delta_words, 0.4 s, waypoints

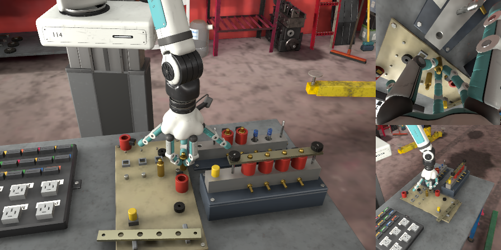R -9 570 662, 0 100 0, -6 0 -100, 14, tips 0 -15 146, 113 -36 130, 9 13 146, -8 12 147, -110 -36 132. Camera 1477, 0 58 82, 100 -1 0

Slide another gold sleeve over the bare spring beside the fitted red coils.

R right 1 up 25 tipaway 0 close 14t500508495i490503509m496495496r505493496l509503508
